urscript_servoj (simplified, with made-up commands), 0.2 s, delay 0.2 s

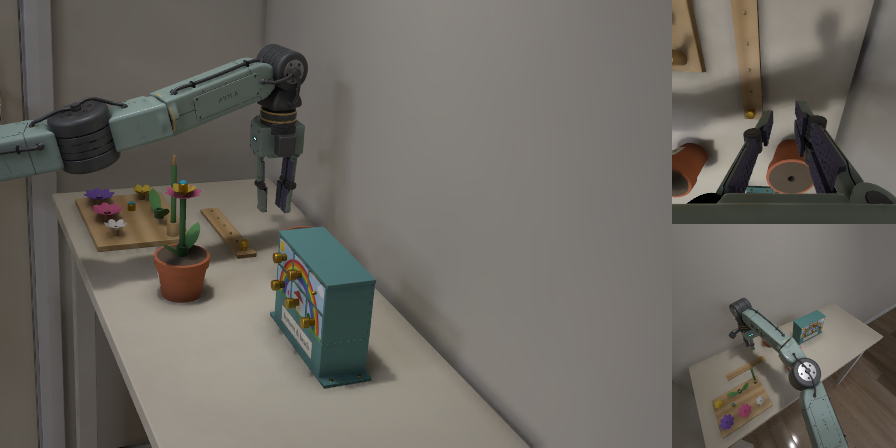R joints 11 103 -85 40 95 -103 104, 894 119 90, -1 0 -100, 96 29 -1, 28. Torso joints 568. Base. Camera 683 -1509 746, 18 90 -39, 98 -17 8
servoj([0.1840, 1.8016, -1.4890, 0.7002, 1.6617, -1.8043, 1.8179])
rq_move(196)
set_torso([0.568])
set_base([0.000, 0.000, 0.0000])

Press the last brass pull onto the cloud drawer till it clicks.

servoj([0.1875, 1.8139, -1.5325, 0.7121, 1.7032, -1.7777, 1.8249])
set_base([0.000, 0.000, 0.0004])
